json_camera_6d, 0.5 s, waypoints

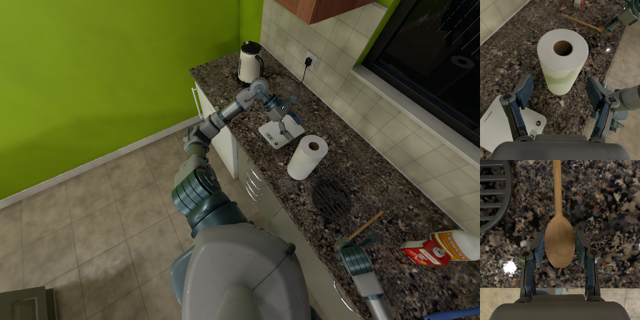R 422 343 740, 36 22 91, 53 75 -39, 47. L 221 -119 729, 70 65 31, -52 75 -40, 80. Base. Camera 854, 0 -46 -89
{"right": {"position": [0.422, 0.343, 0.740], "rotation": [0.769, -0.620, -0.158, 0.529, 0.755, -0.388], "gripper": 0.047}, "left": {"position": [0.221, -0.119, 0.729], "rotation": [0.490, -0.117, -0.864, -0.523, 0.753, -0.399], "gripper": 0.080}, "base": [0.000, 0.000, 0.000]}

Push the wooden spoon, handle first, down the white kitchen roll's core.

{"right": {"position": [0.422, 0.332, 0.720], "rotation": [0.768, -0.620, -0.158, 0.529, 0.754, -0.389], "gripper": 0.030}, "left": {"position": [0.221, -0.119, 0.729], "rotation": [0.490, -0.117, -0.864, -0.523, 0.753, -0.399], "gripper": 0.080}, "base": [0.000, 0.000, 0.000]}
